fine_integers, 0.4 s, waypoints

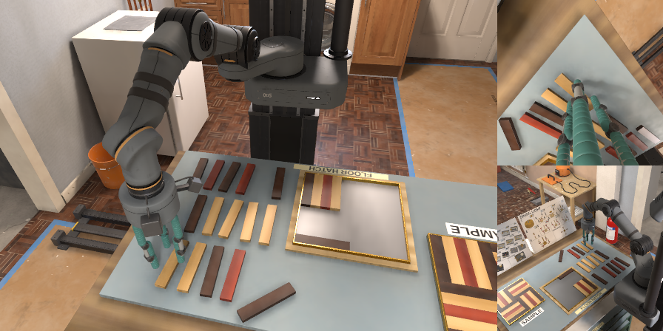R 648 -167 46, -1 0 -100, -10 -100 0, 47. Base. Camera 1062 117 667, -75 -17 -64, -19 98 -4
64766,-16718,4602,31345,-1497,-93,4660,0,0,0

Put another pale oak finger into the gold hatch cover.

64847,-16651,3262,31341,-1476,-50,4659,-5,13,2
